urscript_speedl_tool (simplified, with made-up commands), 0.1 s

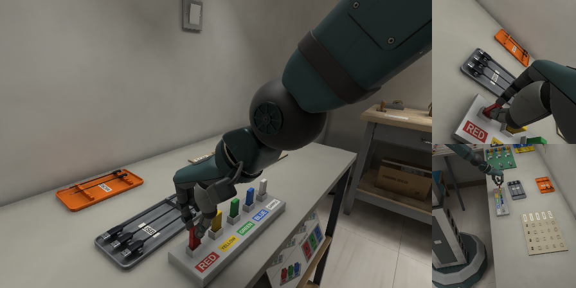R -21 257 317, -2 100 2, -72 -3 69, 0, tips 15 35 124, 16 56 126, 7 44 68. Base. Camera 328, 2 35 94, 100 -5 0

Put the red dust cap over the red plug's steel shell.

speedl(in_tool([0.000, 0.000, 0.000, 0.00, 0.00, 0.00]), a=5)
rq_move(255)
set_thumb([0.000, -0.019, 0.000])
set_index([-0.011, 0.015, 0.005])
set_middle([0.000, 0.000, 0.000])
set_base([0.000, 0.000, 0.00])
